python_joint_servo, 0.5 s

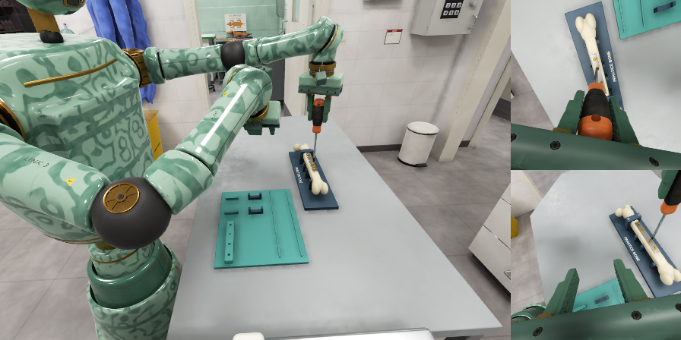R joints 82 12 -66 92 -116 79 -39, 477 119 1070, 1 71 -71, 100 -1 1, 50. L joints 100 23 -76 54 126 -128 -32, 630 229 1068, 3 3 -100, -95 30 -2, 33. Torso joints 321. Base. Camera 572 -495 1345, -15 82 -54, 99 16 -3
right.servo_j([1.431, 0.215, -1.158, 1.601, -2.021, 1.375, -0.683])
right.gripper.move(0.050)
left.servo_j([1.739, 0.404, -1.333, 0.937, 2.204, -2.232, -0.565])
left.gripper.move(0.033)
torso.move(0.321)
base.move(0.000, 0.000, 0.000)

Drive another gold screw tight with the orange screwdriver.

right.servo_j([1.428, 0.215, -1.159, 1.599, -2.021, 1.373, -0.685])
left.servo_j([1.849, 0.418, -1.595, 0.943, 2.347, -2.077, 0.536])
left.gripper.move(0.000)
torso.move(0.322)
